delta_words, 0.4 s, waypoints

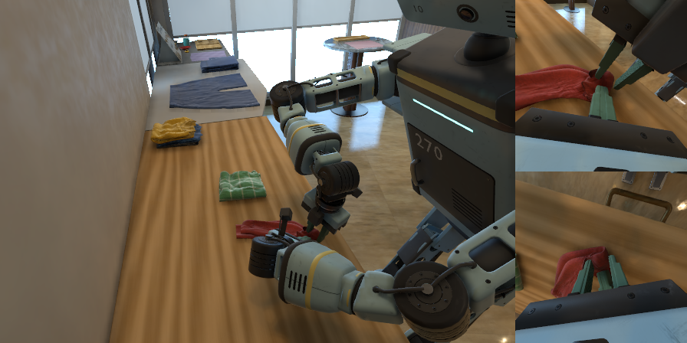R 133 609 623, -15 97 18, 63 24 -74, 29. L 105 621 605, 51 51 69, 80 1 -60, 0. Base. Camera 1445, -2 55 84, 100 4 0

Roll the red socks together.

R right 2 down 12 near 3 tipaway 1 tipleft 1 L right 0 tipaway 0 open 3 B500500500
